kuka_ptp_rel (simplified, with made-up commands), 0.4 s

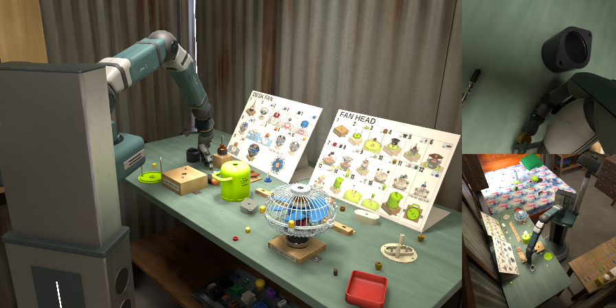R joints 10 66 76 23 -46, 650 -115 7, -27 -39 -88, 78 45 -44, 10, tips 18 15 125, 20 40 115, 5 40 64. Torso joints 713. Base. Camera -836 -598 615, 91 24 -33, 26 -97 0

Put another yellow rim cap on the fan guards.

PTP_REL {A1 0.64, A2 -8.41, A3 4.65, A4 3.65, A5 0.47}
GRIP(7.1)
